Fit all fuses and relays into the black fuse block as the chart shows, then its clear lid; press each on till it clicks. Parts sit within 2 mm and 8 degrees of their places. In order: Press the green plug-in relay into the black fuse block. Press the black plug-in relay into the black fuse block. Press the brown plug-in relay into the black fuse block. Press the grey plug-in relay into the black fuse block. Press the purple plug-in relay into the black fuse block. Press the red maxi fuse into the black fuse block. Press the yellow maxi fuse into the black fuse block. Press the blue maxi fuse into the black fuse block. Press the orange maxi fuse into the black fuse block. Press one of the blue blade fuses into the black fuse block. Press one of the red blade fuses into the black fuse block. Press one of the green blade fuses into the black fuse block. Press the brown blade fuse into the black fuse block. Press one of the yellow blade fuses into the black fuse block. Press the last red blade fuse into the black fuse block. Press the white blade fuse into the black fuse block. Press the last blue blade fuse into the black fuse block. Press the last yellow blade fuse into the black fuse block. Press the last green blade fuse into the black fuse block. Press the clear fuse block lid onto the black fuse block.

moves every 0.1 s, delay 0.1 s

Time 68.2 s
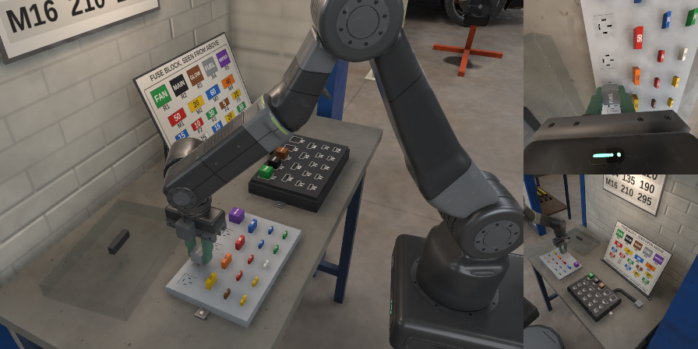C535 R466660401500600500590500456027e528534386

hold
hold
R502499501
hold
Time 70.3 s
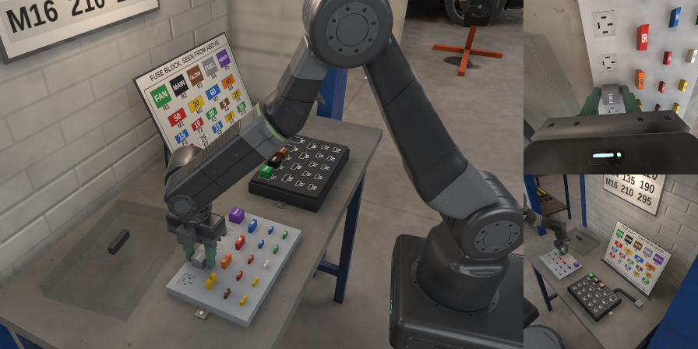C535 R466664401500600500590500456040e526535386

hold
R501498500
hold
hold
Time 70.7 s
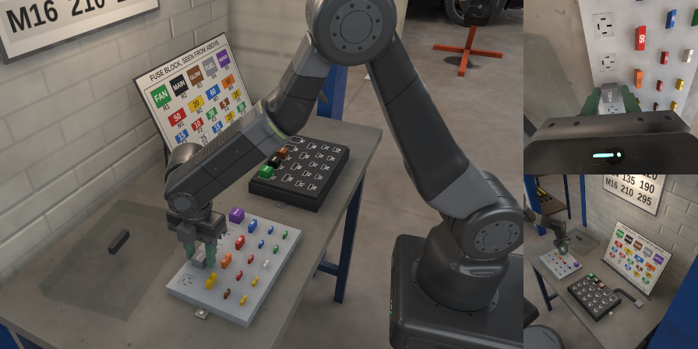C535 R466662401500600500590500456040e527535386

hold
hold
R501500500
hold
R500500500
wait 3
R502499501500500500460
hold
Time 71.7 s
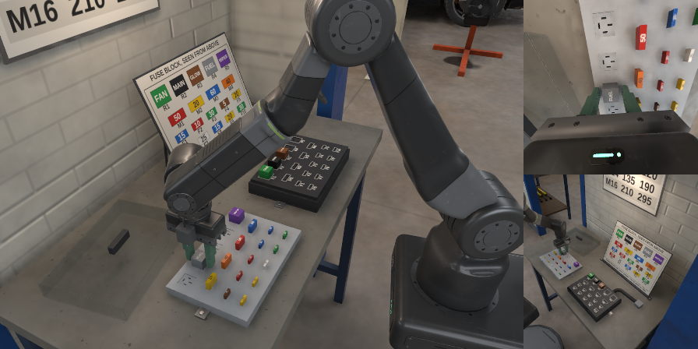C535 R466662401500600500590500456040e527535386

R501500500
hold
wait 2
R501494500
R501484500
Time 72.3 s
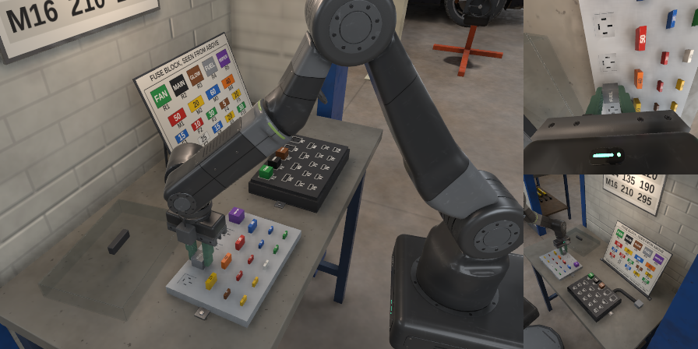C535 R466662401500600500590500456027e527535386

R502473501
R503466504
R508466514
R514469527
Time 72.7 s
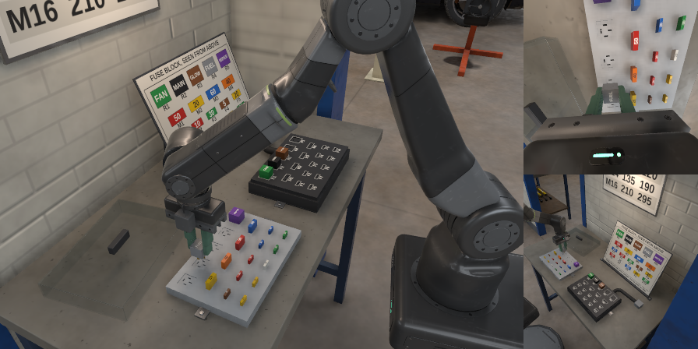C535 R467650403500600500590500456027e535529388

R519477538
R523488544
R524496547
R524498547
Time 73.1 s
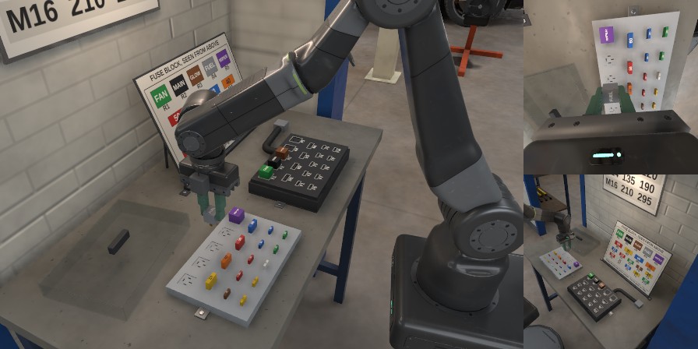C535 R475643420500600500590500456027e543525396

R525499547
R525499547
R524499547
R524499547
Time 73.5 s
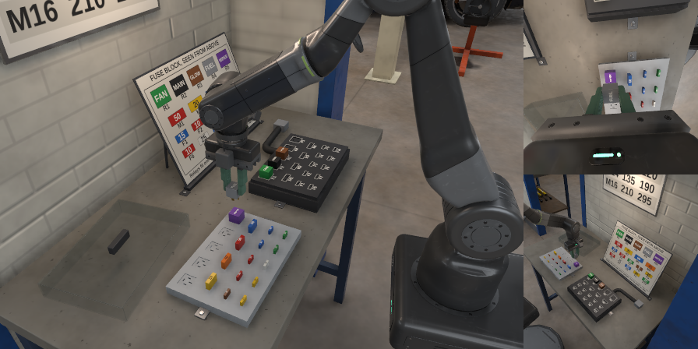C535 R487642443500600500590500456027e547524405

R525500547
R525500546
R524499546
R524499546
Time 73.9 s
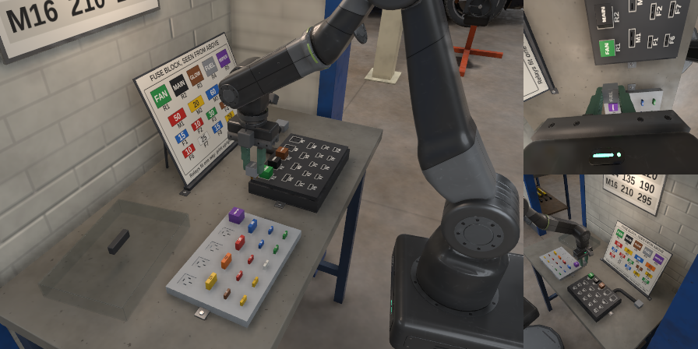C535 R496643461500600500590500456027e549525415

R524499546
R524499547
R524499546
R524499546
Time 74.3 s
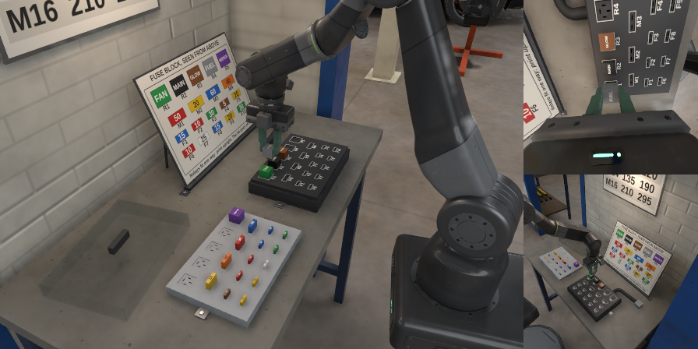C535 R506642482500600500590500456027e551527426

R524501545
R522505542
R519510534
R514516525
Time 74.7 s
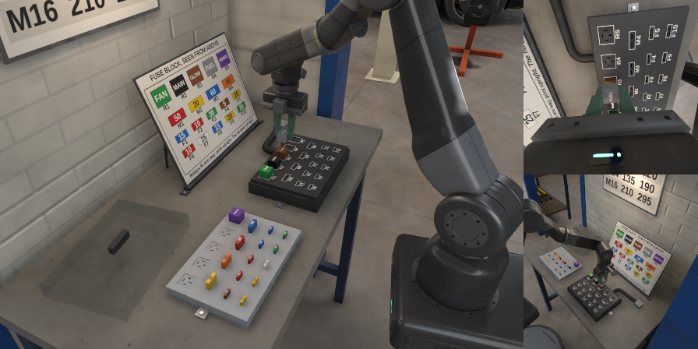C535 R516644502500600500590500456027e552532437

R508518515
R503517505
R501511500
hold
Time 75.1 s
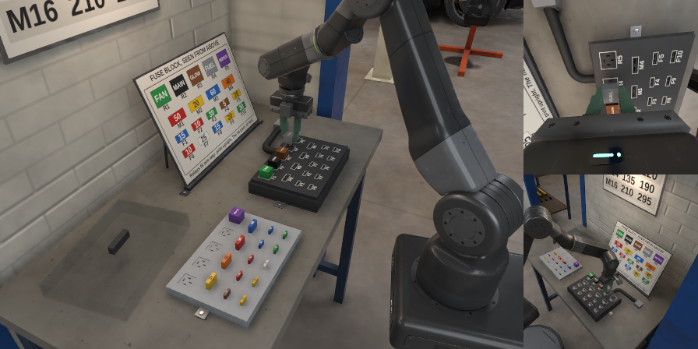C535 R519652508500600500590500456027e551536442

hold
hold
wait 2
R500499498
hold
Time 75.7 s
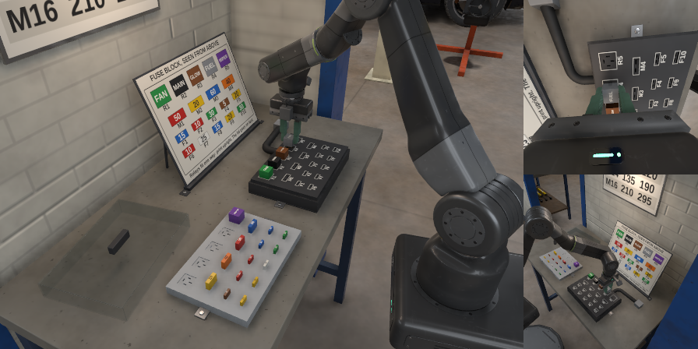C535 R519653508500600500590500456027e551536442

R501498498
hold
hold
R500502499
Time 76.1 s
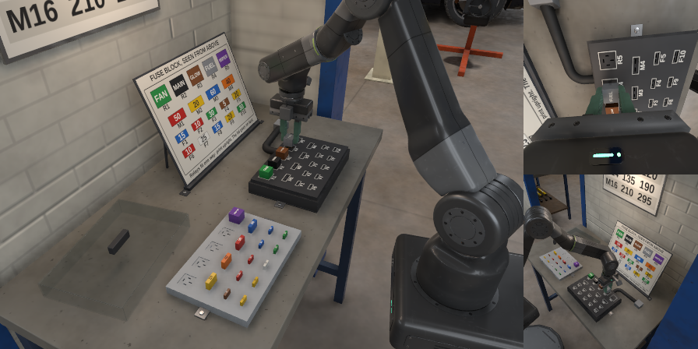C535 R519652507500600500590500456027e551536442

R500505499
R501508499
R501511499
R501517499
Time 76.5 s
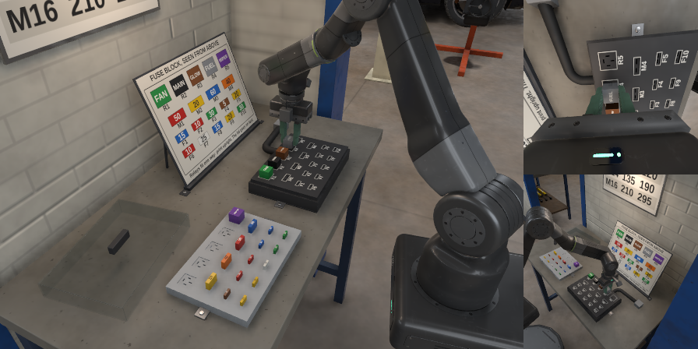C535 R518654507500600500590500456027e550537443

R501523499
R501525499
R501522499
R501513499
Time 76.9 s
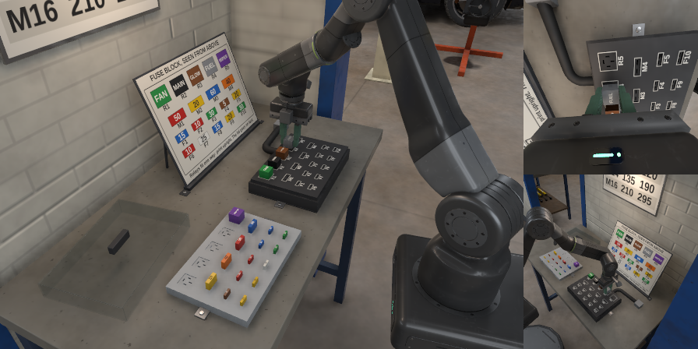C535 R519655507500600501590500456027e550538443

R501505499
R501503499
hold
hold
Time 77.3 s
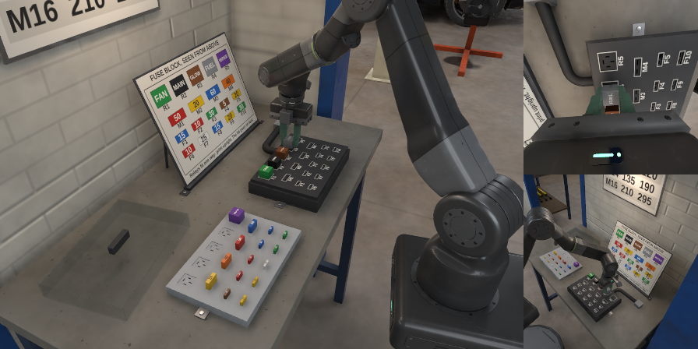C535 R519655508500600500590500456027e550538443

R501495499
R501488499
R501489499
hold
hold
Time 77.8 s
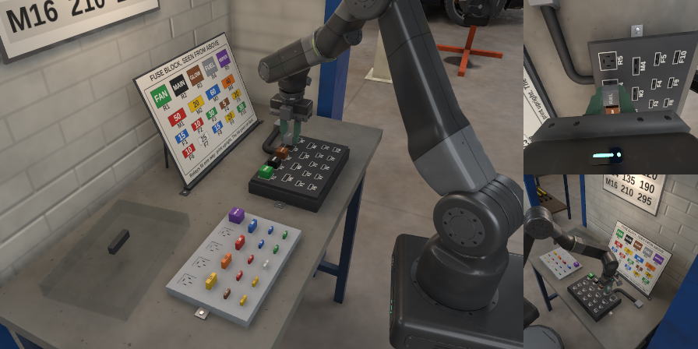C535 R519652508500600500590500456027e551536442

R499488496
R497477491
R491474478
R483478464
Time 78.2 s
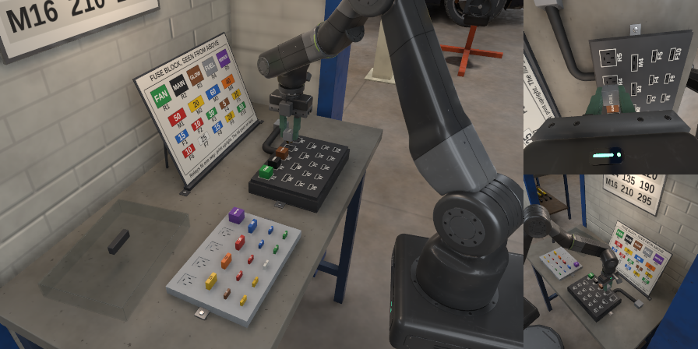C535 R518646505500600500590500456027e553532437

R478486455
R477494451
R477498450
R476499449
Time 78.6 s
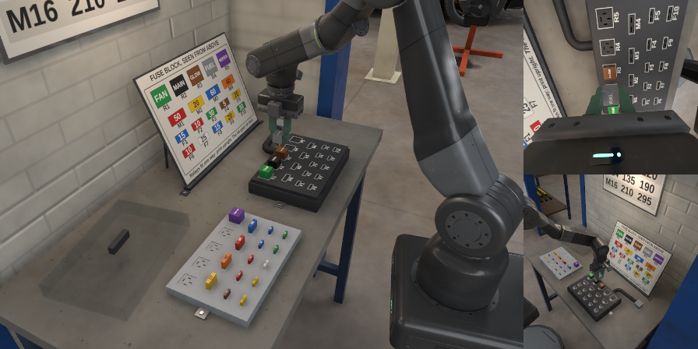C535 R506641483500600501590500456027e551527424

R476499449
R476499450
R476500450
R476499450
